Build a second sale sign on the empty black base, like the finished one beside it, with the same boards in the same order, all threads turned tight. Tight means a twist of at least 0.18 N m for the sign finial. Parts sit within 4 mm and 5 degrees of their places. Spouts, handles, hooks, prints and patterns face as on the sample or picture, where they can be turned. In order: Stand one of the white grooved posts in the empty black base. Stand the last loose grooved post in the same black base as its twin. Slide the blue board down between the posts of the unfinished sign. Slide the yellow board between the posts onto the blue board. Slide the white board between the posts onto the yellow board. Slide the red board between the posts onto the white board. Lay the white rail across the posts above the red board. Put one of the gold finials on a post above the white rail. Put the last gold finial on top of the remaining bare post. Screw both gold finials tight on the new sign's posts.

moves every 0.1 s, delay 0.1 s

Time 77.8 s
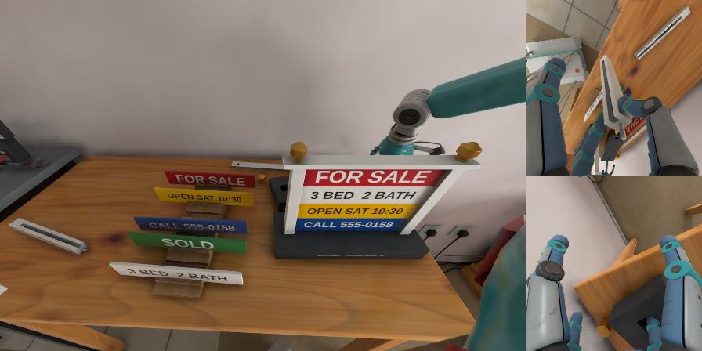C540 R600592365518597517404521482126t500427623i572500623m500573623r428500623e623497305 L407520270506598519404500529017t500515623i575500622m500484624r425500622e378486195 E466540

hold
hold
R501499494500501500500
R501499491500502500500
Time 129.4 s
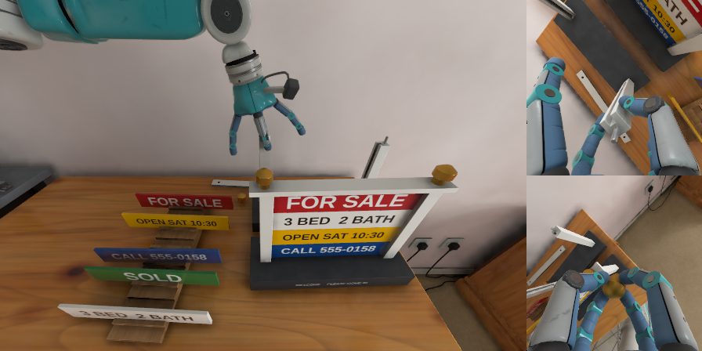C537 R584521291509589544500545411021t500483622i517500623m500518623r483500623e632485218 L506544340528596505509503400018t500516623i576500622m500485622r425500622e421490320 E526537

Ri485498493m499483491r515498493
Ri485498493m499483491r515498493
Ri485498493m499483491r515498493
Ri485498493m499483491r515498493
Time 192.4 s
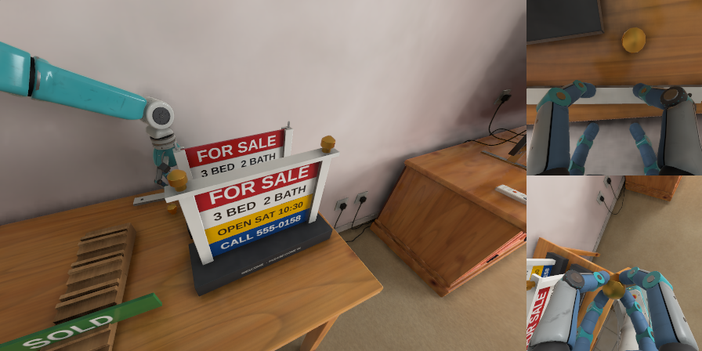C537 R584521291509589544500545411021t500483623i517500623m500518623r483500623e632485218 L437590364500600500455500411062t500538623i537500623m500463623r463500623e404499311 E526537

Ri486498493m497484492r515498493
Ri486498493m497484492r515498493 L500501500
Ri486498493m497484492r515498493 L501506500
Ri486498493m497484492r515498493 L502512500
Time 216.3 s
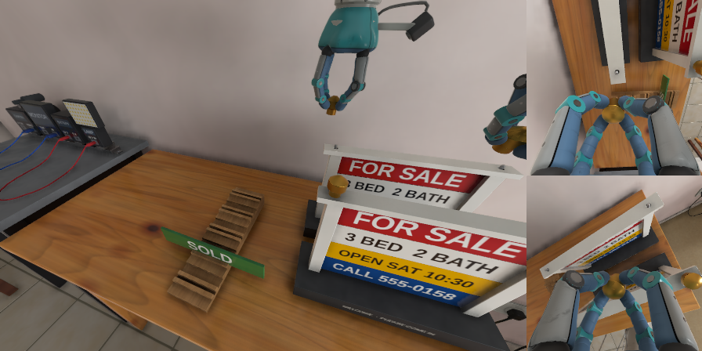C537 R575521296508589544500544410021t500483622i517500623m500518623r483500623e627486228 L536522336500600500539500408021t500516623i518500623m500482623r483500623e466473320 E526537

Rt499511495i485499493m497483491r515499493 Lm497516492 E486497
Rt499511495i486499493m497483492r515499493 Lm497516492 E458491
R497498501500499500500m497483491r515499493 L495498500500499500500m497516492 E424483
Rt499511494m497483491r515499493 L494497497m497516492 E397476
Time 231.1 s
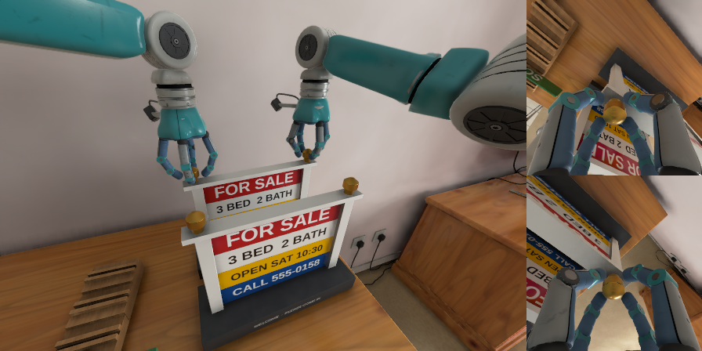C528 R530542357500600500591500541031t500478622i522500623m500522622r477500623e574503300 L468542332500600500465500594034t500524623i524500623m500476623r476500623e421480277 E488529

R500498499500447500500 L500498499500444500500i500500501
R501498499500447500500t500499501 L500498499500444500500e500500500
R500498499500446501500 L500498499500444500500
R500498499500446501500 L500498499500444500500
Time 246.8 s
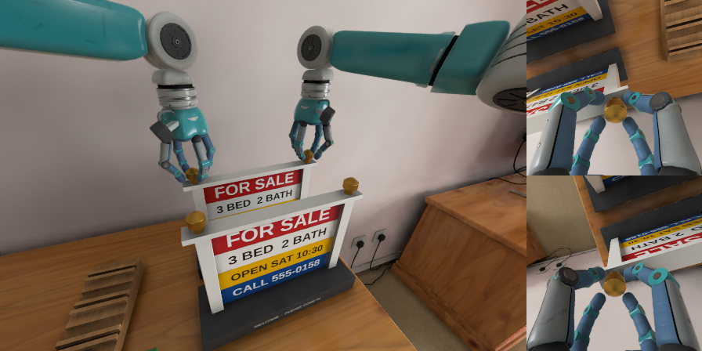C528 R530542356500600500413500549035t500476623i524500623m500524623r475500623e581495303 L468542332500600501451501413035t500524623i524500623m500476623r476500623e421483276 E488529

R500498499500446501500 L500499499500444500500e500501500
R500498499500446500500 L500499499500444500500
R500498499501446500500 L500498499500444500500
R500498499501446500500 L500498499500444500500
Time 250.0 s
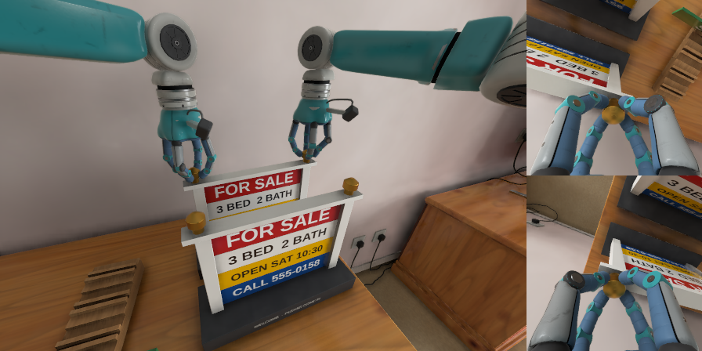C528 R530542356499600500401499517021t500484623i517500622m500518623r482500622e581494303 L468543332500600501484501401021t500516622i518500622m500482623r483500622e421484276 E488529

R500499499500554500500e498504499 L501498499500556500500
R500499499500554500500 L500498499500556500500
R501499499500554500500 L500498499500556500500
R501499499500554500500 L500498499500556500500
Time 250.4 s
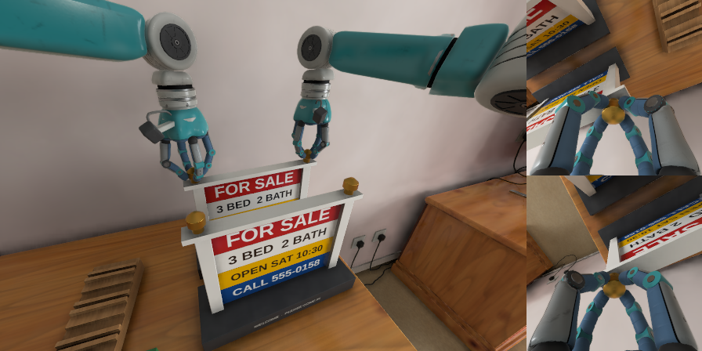C528 R530542356499600500452500588021t500484623i517500622m500518623r482500622e580497303 L468542332501600500411501454021t500516622i518500622m500482623r483500622e421482277 E488529

R500499499500553500500 L501498499500556500500
R500499499500554500500 L501499499500556500500
R500499499500554500500 L500499499500556500500e500496500
R501500499500554500500 L500498499500556500500
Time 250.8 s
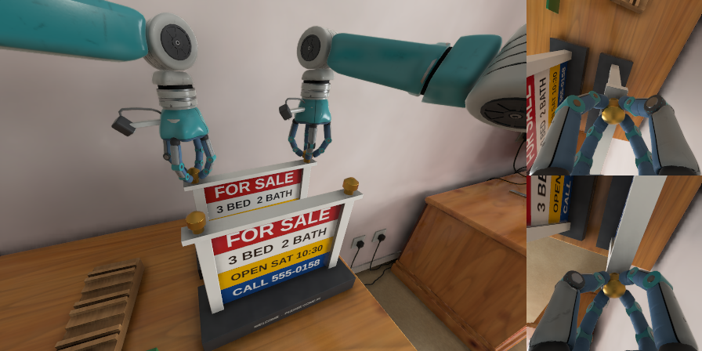C528 R530542356500600500520500598021t500484623i517500622m500518623r482500622e578499302 L468543332501600500403500524021t500516622i518500622m500482623r483500622e422482277 E488529

R501500499500554500500e497505498 L500498499500555500500
R501500499500554500500 L501499499500555500500
R501500499500554499500 L500499499500556500500
R501500499500554499500 L500499499500556500500
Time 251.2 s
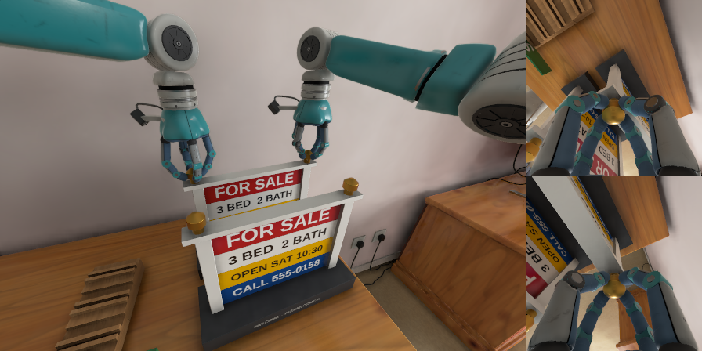C528 R530542356499600499584501554021t500484623i517500622m500518623r482500622e576502301 L468543332500600500451500587021t500516622i518500622m500482623r483500622e422481277 E488529

R501500500500554500500 L500499499500556499500
R501500499500553500500 L500499499500555500500e499496500
R501500499501546499500 L500498499500548500500
R501500499501536499500 L500498499500538500500
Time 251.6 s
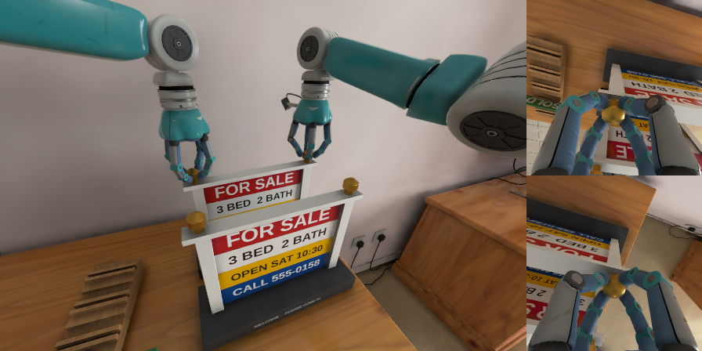C528 R530542356499600499598501479021t500484623i516500622m500518623r482500622e573505300 L468543332500600500529500596021t500516622i518500622m500482623r484500622e422481277 E488529

R501500499500521500500 L500498499500523499500
R501500499500508500500
hold
hold
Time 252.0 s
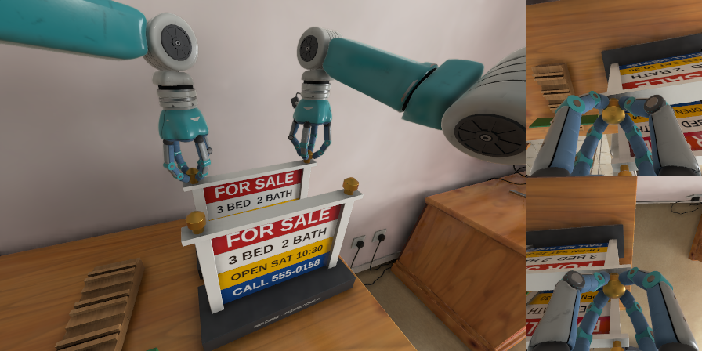C528 R530542356499600500589500455021t500484623i517500622m500518623r482500622e572507299 L468543332500600500554500584021t500516622i518500622m500482623r483500622e422480277 E488529

R500500499500499500500t500509495i490500495m500486493r512500494
R500500499500497500500t500503498i496500498m500495498r504500498
R501500499500489500500t500499500i501500500m500501500r499500500
R501500499500479500500t500498500i502500500m500502500r498500500
R500500500500465500500t500497500i503500500m500503500r497500500e507493503
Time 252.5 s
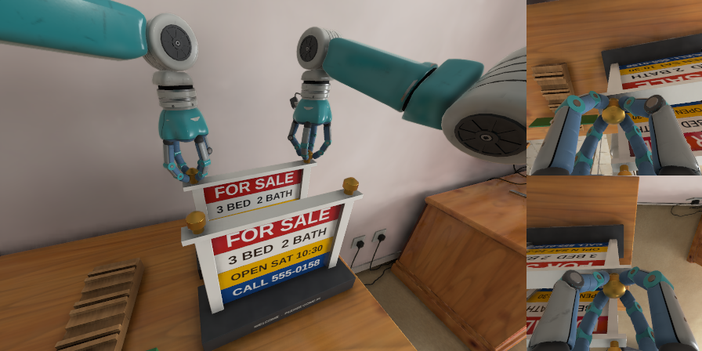C528 R530542356499600500594500465024t500482623i518500622m500519623r481500622e572506299 L468543332500600500554500584021t500516622i518500622m500482623r483500622e422480277 E488529

R500499500500453500500t500496500i504500500m500504500r496500500
R501497499500447500500t500495500i504500500m500504500r496500500
R500497499500446501500i504500501r497500501 Lt500489495i483500491m500518491r515500492
R500498499500446501500m500502500
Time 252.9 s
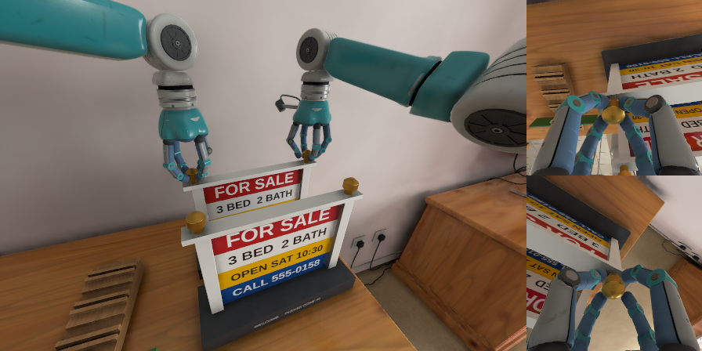C528 R530542356500600499595500533033t500477623i522500622m500523623r477500622e575503300 L468543332500600500553500584021t500516622i518500622m500482623r483500622e422480277 E488529

R500498499500446500500
R500498499501447500500
R500498499500447501500
R500498499500446501500
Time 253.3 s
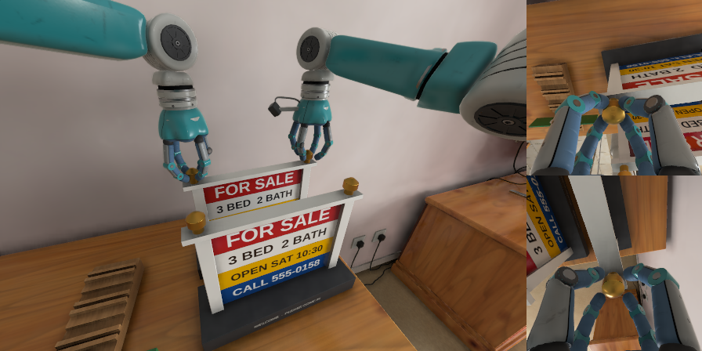C528 R530542356500600500552500586035t500476623i524500623m500524623r475500623e577501301 L468543332500600500553500584021t500516622i518500622m500482623r483500622e422480277 E488529

R500498499500446500500
R500499499500446500500e505491503
R501498499500446500500
R501498499500446500500
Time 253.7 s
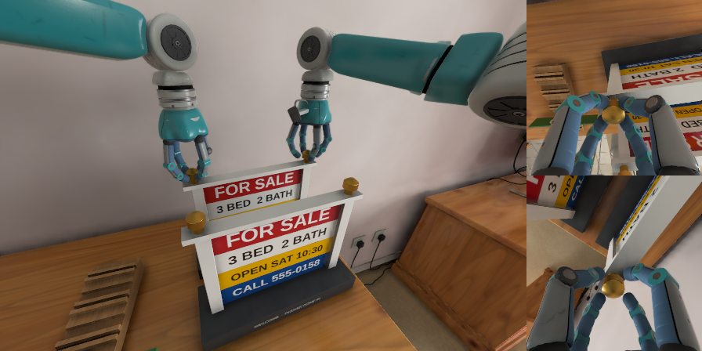C528 R530542356500600500465500594035t500476623i524500623m500524623r475500623e580497303 L468543332500600500553500584021t500516622i518500622m500482623r483500622e422480277 E488529

R500498499500446500500
R500498499500447500500
R500498499500447501500
R500498499500446501500
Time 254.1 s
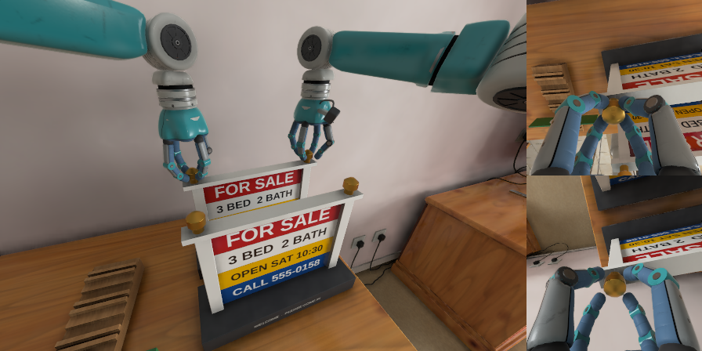C528 R530542356500600500413500549035t500476623i524500623m500524623r475500623e580495303 L468542332500600500553500584021t500516622i518500622m500482623r483500622e422480277 E488529

R501498499500446500500
R501498499501446500500
R500499499501446500500
R500498499500446500500
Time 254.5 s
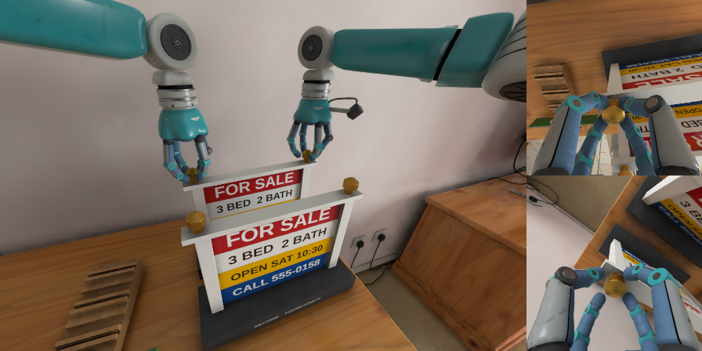C528 R530542356499600500407499462035t500476623i524500623m500524623r475500623e582493304 L468542332500600500553500584021t500516622i518500622m500482623r483500622e422480277 E488529

R500498499500446500500
R500498499500446500500
R500499499500447500500e502492501
R500498499500447501500
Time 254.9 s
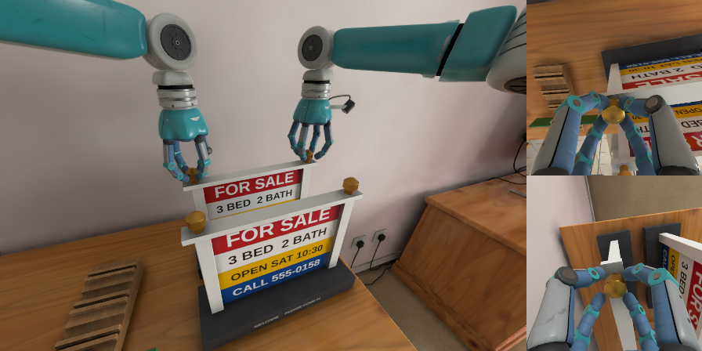C528 R530542356500600499454499411035t500476623i524500623m500524623r475500623e582491304 L468542332500600500553500584021t500516622i518500622m500482623r483500622e422480277 E488529

R501498499500447501500
R500498499500454500500
R500498499501464500500
R500499499501479500500
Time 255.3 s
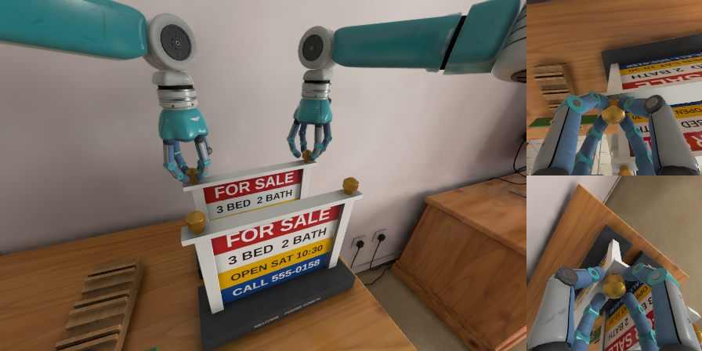C528 R530542356499600499527499404035t500476623i524500623m500524623r475500623e582489305 L468543332500600500553500584021t500516622i518500622m500482623r483500622e422480277 E488529

R501499499500492500500
hold
hold
hold
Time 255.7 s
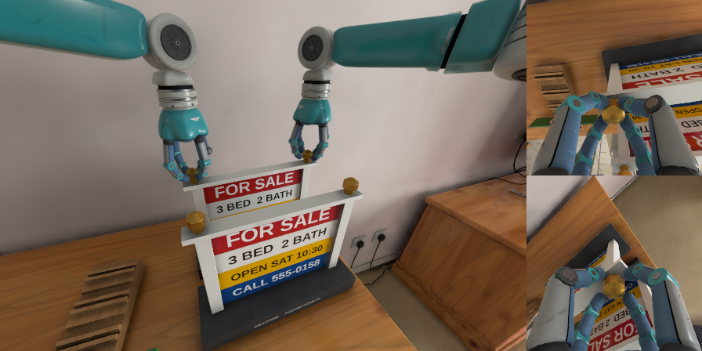C528 R530542356499600499545500411035t500476623i524500623m500524623r475500623e582488305 L468543332500600500554500584021t500516622i518500622m500482623r483500622e422480277 E488529

R500498499
hold
R500497499
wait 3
R500499499500501500500t500504500i496500500m500495500r505500500
R500499499500504500500
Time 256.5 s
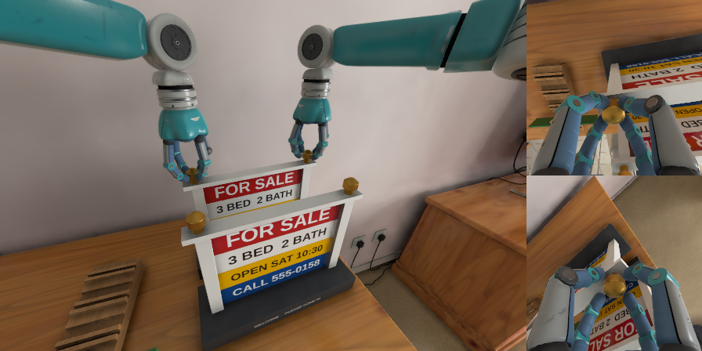C528 R530542356499600499544500410035t500476623i524500623m500524623r476500623e582488305 L468543332500600500554500584021t500516622i518500622m500482623r483500622e422480277 E488529

R500499499500511500500t500504500i495500500m500495500r505500500
R501499498500520500500t500504500i495500500m500495500r506500500
R500498498500534500500t500504500i496500500m500499500
R500498499500546500500t500501500i498500499m500497499r503500499
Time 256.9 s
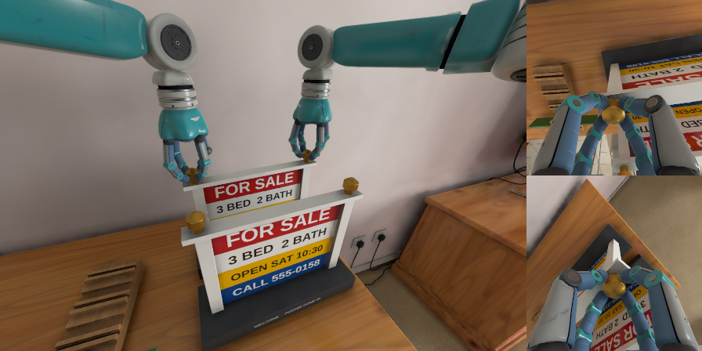C528 R530542356499600499523499403025t500481623i518500623m500519624r481500624e582489305 L468543332500600500554500584021t500516623i518500622m500482623r483500622e422480277 E488529

R500499499500552500500t500504498i492500496m500491496r509500495
R500499499500554500500t500507496i487500493m500486493r513500493 Lr515500493
R500499499500554500500i488500494
R500499499500554500500i488500494e499502500
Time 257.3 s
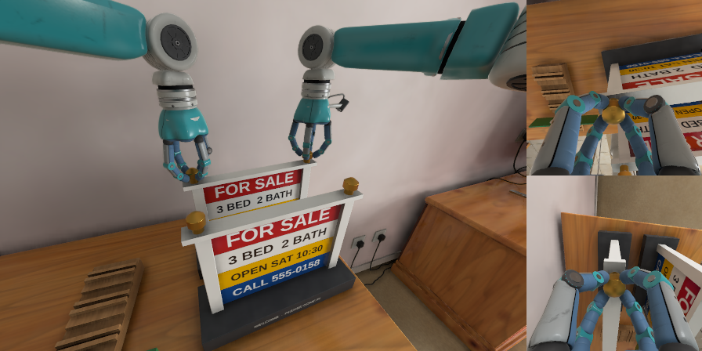C528 R530542356499600499458499409022t500483622i518500622m500518623r483500623e582491304 L468543332500600500553500584021t500516623i518500622m500482623r483500622e422480277 E488529

R500498499500554500500t500507496i486500493m500486493r514500493
R501498500500555500500t500509495i484500492m500485492r515500492
R501499500500555500500m500484492r516500492
R500499499500555500500
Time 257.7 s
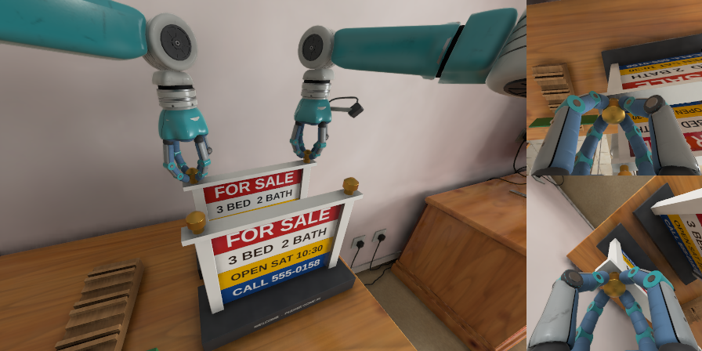C528 R530542356499600500403499477021t500483621i517500622m500517622r483500622e582493304 L468543332500600500554500584021t500516623i518500622m500482623r483500622e422480277 E488529

R500499499500555500500i483500491
R500499499500555500500
R501499499499554500500
R500499499499555500500
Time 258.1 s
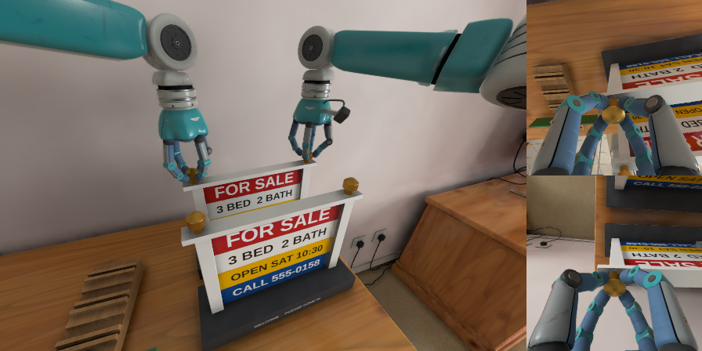C528 R530542356499600500411499545021t500483622i518500622m500517622r484500622e581495303 L468543332500600500554500584021t500516623i518500622m500482623r483500622e422480277 E488529

R500499499500555500500m501485493r514500493
R500499499500555499500e497503499
R500500499500555500500t500511495m501487493
R500500499500555500500t500510495m501487493
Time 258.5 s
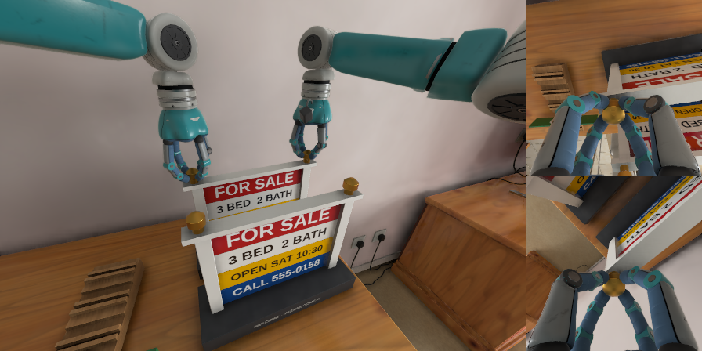C528 R530542356500600500470500595021t500482622i518500622m500516622r484500622e579498302 L468543332500600500554500584021t500516623i518500622m500482623r483500623e422480277 E488529

R500500499500555500500t500511495m501487494
R500500499500555500500i483499491m502487494r514499493
R500500499500555500500i483499492m502487494r514499493
R500499499500554500500i484499492m502487494r515499493
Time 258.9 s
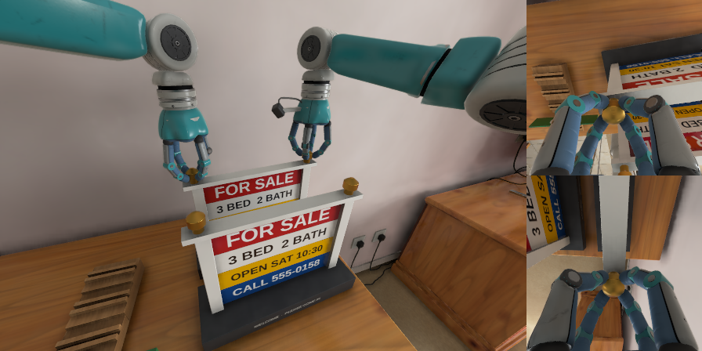C528 R530542356499600500556500583021t500482622i517500622m500516622r483500622e577501301 L468543332500600500554500584021t500516623i518500622m500482623r483500623e422480277 E488529

R500499499500554500500i484499492m502487494r515499493
R500500499500555500500i485499492m502487494r516499492
R500500499500555499500i485498493m502487494r516498492e494505498
R499500498500554499500i485498493m502487494r516498492
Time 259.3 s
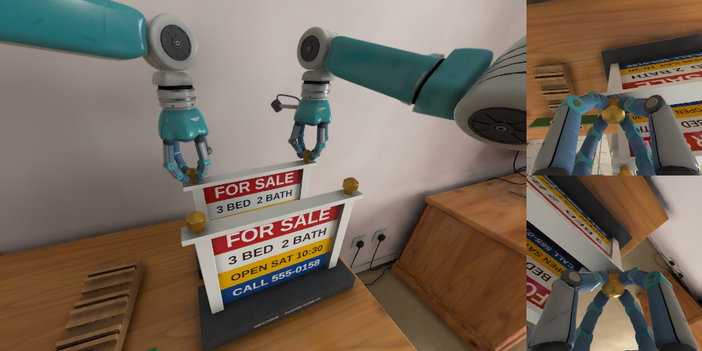C528 R530542356499600500596501528021t500482622i516500622m500516622r482500623e575504300 L468543332500600500554500584021t500516623i518500622m500482623r483500623e422480277 E488529

R500499499500547500500i485498493m502486493r517498492
R500499499500537500500i485498493m502486493r517498492
R500499499500522500500i485498493m502486493r517498492
Ri485498492m502486493r517498491
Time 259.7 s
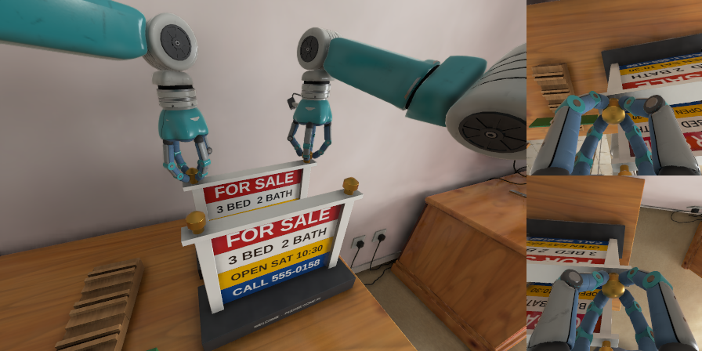C528 R530542356500600499592500462021t500482622i516500622m500517622r482500623e572506299 L468543332500600500554500584021t500516623i518500622m500482623r483500622e422480277 E488529

R500499499501502500500i485498492m501486492r517498491
Ri485498492m501486492r517498491
Ri485498492m501486493r516498492
Rt500508496i488498494m501489495r513498494 Lt500491496i487500494m499514493r511500495
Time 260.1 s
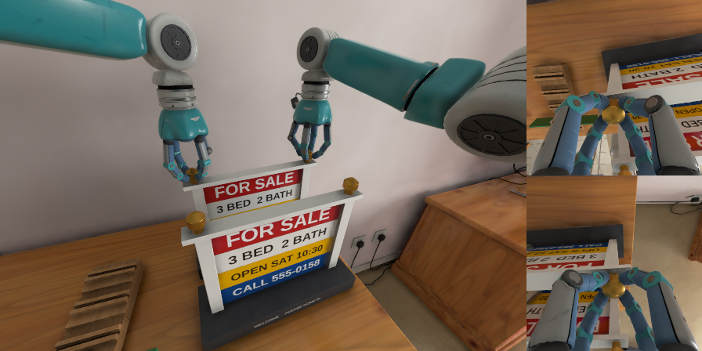C528 R530542356500600500590500456021t500483622i517500622m500517622r482500623e572507299 L468543332500600500554500584021t500517623i518500622m500482623r483500623e422480277 E488529

R500499499500500500500t500503499i496499499m500496499r504499499 L500499499500500500500t500497499i495500498m500505498r504500499
R500499499500498500500t500499500i501500500m500501500r499500500 L500499499500497501500t500501500i501500500m500499500r499500500
R500499499500491500500t500498500i502500500m500502500r498500500 L500499499500490501500t500502500i502500500m500498500r498500500
R500499500500482500500t500497500i503500500m500503500r497500500 L500499499500481500500t500503500i503500500m500497500r497500500
R500499500500469500500t500497500i503500500r497500500 L500499499500465500500t500504500i504500500m500496500r496500500
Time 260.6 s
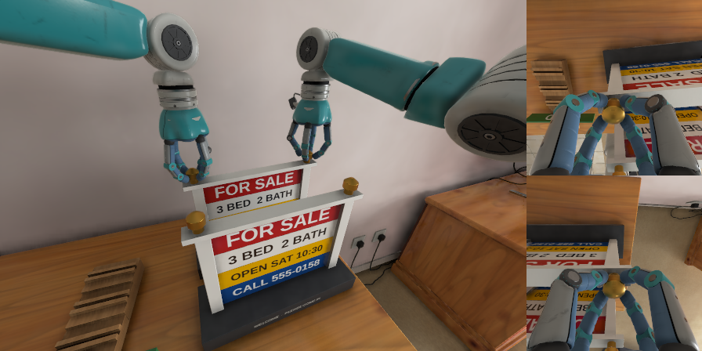C528 R530543356500600500595500469026t500480622i519500622m500520623r480500623e573506299 L468543332500600500540500592026t500519623i520500623m500480623r481500623e422481277 E488529

R501498499500458500500t500498500 L500498499501452500500t500505500i505500500m500496500r495500500e500500501
R501498499500452500500i502500500m500502500r497500500 L501498499501446500500i503500500
R500498499500451501500t500498501i503500501m500503500 L500498499500445500500
R500498499500451500500 L500499499500445500500t500501500
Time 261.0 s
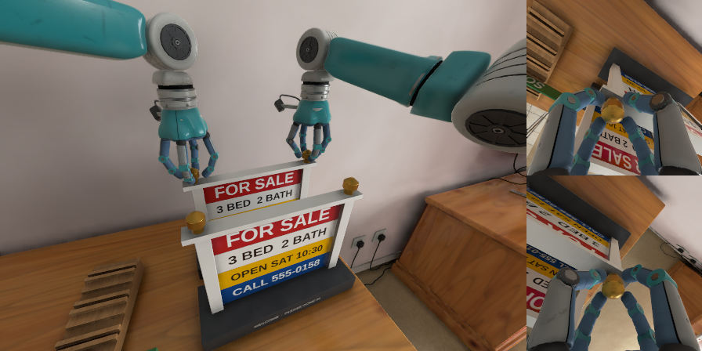C528 R530543356500600500597500526030t500478622i522500622m500522623r477500623e574504300 L468542332500600501476499597034t500524623i524500623m500476623r477500623e421481277 E488529

R500498499500452500500t500498501 L500499499500446500500r499500500e501500501
R500498499500458500500m500501500r499500500 L500498499500453500500
R500498499500466501500t500499500i501500500 L500498499500463500500
R500498499500480501500m500501500 L500499499500478500500
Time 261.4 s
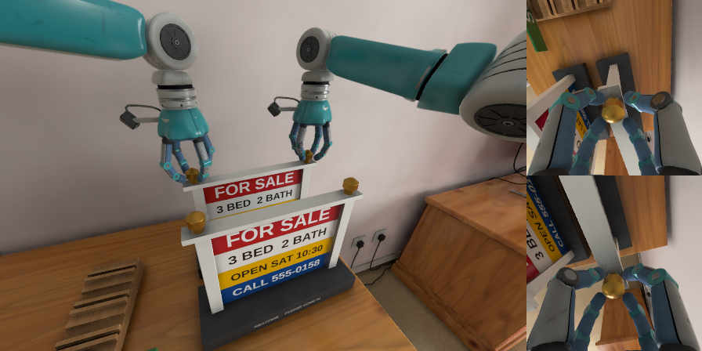C528 R530543356500600500560500580034t500476623i524500623m500524623r476500623e576502301 L468542332501600501417500556035t500524623i524500623m500476623r476500623e421481277 E488529

hold
hold
hold
R500498499500502500500t500505500i495500500m500496500r505500500 L500498499500501500500t500495500i496500500m500505500r505500500
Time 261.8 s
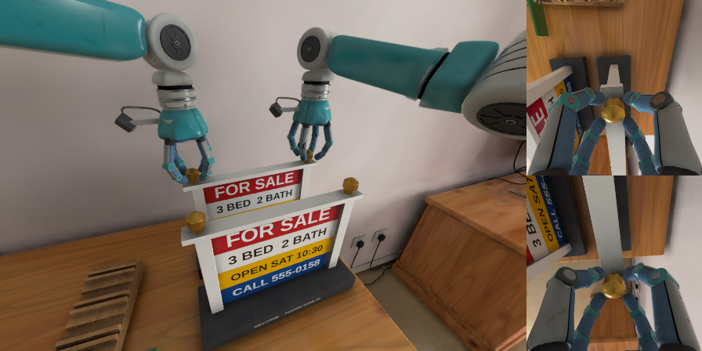C528 R530542356499600500551501586036t500476623i524500623m500524623r476500623e577501301 L468543332501600501410500545035t500524623i524500623m500476623r476500623e421482277 E488529

R500499499500504500500e501497501 L500498499500504500500
R500499499500510500500t500505500i495500500m500496500r505500500 L500498499500511500500t500495500i496500500m500505500r505500500
R501498499500519500500t500505500i495500500m500495500r505500500 L500499498500521500500t500495500i496500500m500505500r505500500
R501499499500534499500t500500499r504500500 L501499498500536500500i496500500m500504500r504500500
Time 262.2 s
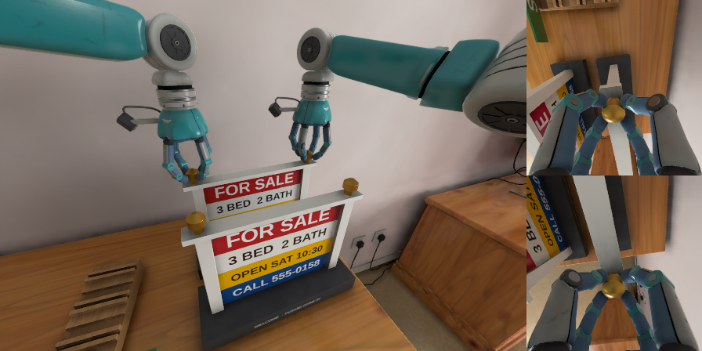C528 R530543356499600500560501580027t500480623i519500623m500521623r480500623e577501301 L468543332501600500416500555025t500519623i521500623m500480623r480500623e421482277 E488529

R501499499500546499500t500503499i496500498m500497499r504500498 L501499499500548500500t500499499i499500499m500501499r501500499
R500499499500551500500t500510495i487500493m500489494r513500493 L501499499500554500500t500493496i491500496m500510495r510500495e501497501
R500499499500552500500t500514494i483500491m500485492r517500491 L501499499500556500500t500487493i483500491m500518490r518500490
R501498500500553500500t500513494i482500491m500484492r518500491 L500498499500556500500t500488494i484500492m500516492r515500492
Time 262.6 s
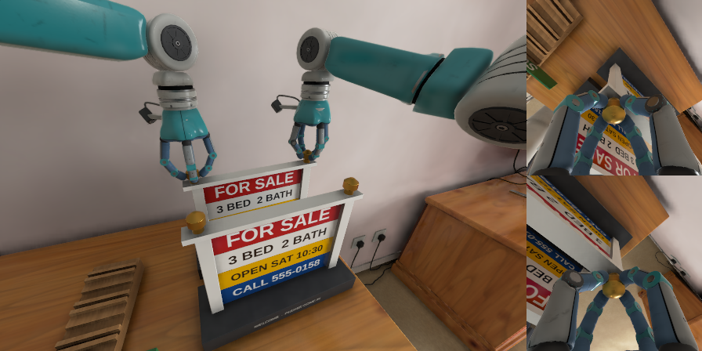C528 R530542356500600499597501525022t500482623i517500623m500517622r482500623e575503300 L468542332500600500472500596022t500518623i519500622m500483622r483500622e422481277 E488529

R501498499500552499500t500514493i481500490m500483491r519500490 L500498499500554500500t500487493i482500491m500517491r515500492
R500499499501546499500t500516492i479500488m500481490r521500488 L500498498500548500500t500485492i480500489m500519490r517500491
R501499499501537500500t500516491i478500487m500480489r522500487e497503498 L500498498500539500500t500484491i478500487m500521488r520500489e498497501
R501499499500522500500 L500499499500523500500t500483491r519500489
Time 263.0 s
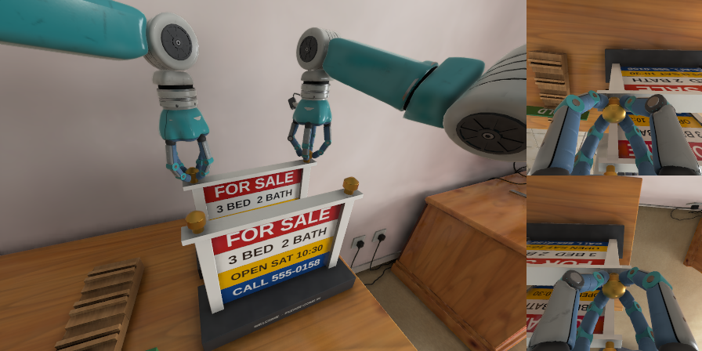C528 R530543356500600500588500452021t500482623i517500622m500516622r483500622e572507299 L468543332500600500549500587020t500518623i518500622m500484622r485500622e422480277 E488529

Rm500481489 Lm500519489
Lr518501490
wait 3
R500499500
Li478501487m501519489r518501490
Li478501487m501519489r518501490
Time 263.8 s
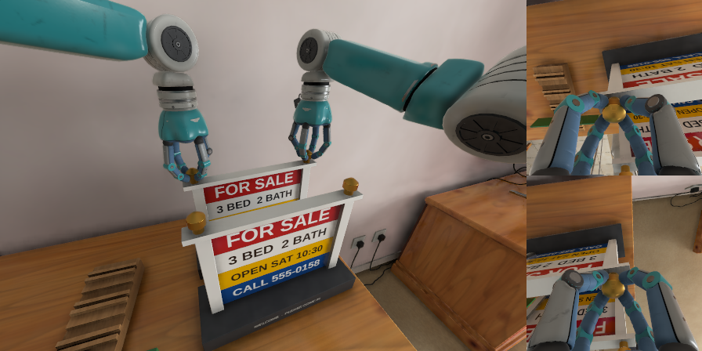C528 R530543356500600499585500447021t500482623i517500622m500515621r483500622e572507299 L468543332500600500554500584020t500518623i518500622m500485622r485500621e422480277 E488529

L501498499500502500500i478502487m501519489r518502490
Li478502487m501519489r518502490
Li478502487m501519489r518502490
Rt500509496i488499495m500491496r512499495 Lt500491496i488501495m501510496r509501496
Rt500499500i499500500m500499500r501500500 Lt500501500i499500500m500501500r501500500
Rt500499500i501500500m500501500r499500500 Lt500501500i501500500m500499500r499500500
Rt500498500i502500500m500502500r498500500 Lt500502500i502500500m500497500r497500500
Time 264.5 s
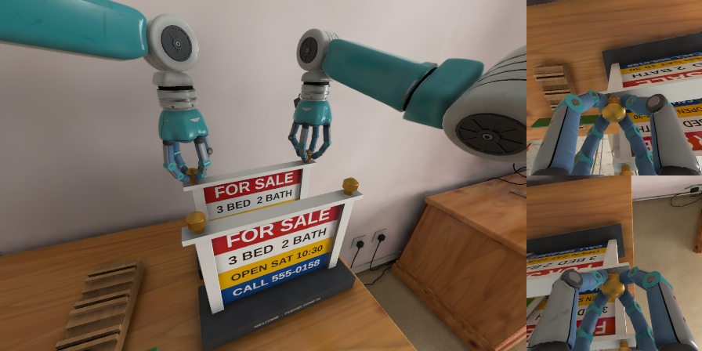C528 R530543356500600499585500447024t500480623i518500623m500517622r481500623e572506299 L468543332500600500555500584023t500520623i521500623m500483622r484500622e422480277 E488529

Rt500497500i503500500m500504500r497500500 Lt500503499i502500499m500496499r496500499
Rt500495500i507500500m500506500r494500500 Lt500505500i504500500m500493500r493500501
Rm500507501r494500500 Li505500500r493500501
Li503500500m500495501
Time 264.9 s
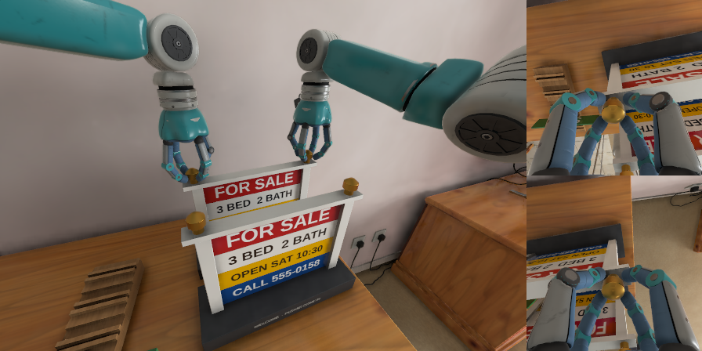C528 R530543356500600499584500446032t500476623i522500623m500521622r477500623e572506299 L468543332500600500555500583032t500524623i524500623m500478622r479500622e422480277 E488529

Rr498500500 Li501500500r497500501
Lt500501500
R501498499 Lr499500500
L500498499r499500500
hold
R500498499
Rm500501500
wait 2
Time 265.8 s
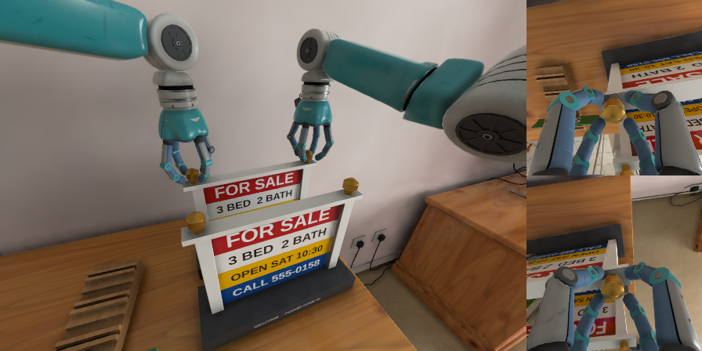C528 R530543356500600499584500446038t500474623i525500623m500526623r474500623e572506299 L468543332500600500555500583038t500526623i526500623m500475623r474500623e422480277 E488529

R500493499 L500492499
R501486499 L499485498501500500500
R506478501503497500500 L493478492505499499500
R513473502505494499500 L486475484510499499500
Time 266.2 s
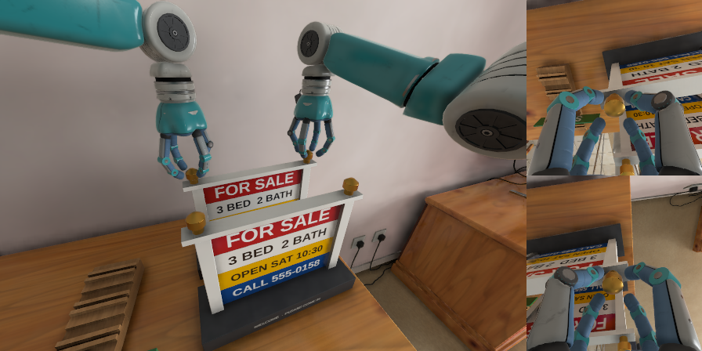C528 R531538357500600501585501448038t500474623i525500623m500526623r474500623e573505299 L467537331500600503555497583038t500526623i526500623m500475623r474500623e417477276 E488529

R523470502508490499500 L478476476514499499500
R530470500510487498500 L474481469517499499500
R536475495510487498500 L471486465518498498500
R538480489510487497500 L471490464518498498500
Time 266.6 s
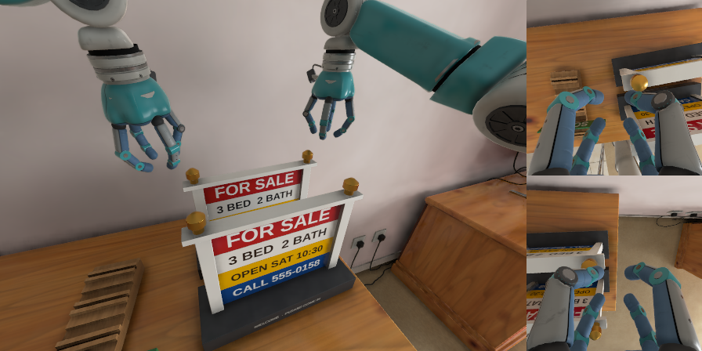C528 R543526357501599514593505463038t500474623i525500623m500526623r474500623e585505299 L456529320501596528553476581038t500526623i526500623m500475623r474500623e394472266 E488529

R538487483510486496500e550504486 L472492466516499498500
R538493479510486496500e560495482 L476493469514499499500
R537499476510487496500e560494477 L483494478510500499500
R536502474510487495500e553499471 L490496486506500499500
